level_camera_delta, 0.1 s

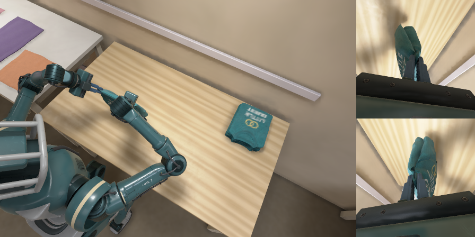R -188 782 474, -4 84 54, -42 48 -77, 8. L -345 784 555, 50 83 25, 42 -48 77, 6. Base. Camera 1844, 3 89 46, 100 -3 0

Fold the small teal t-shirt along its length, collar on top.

R500500500500500500499 L500500500500500500499 B496500500
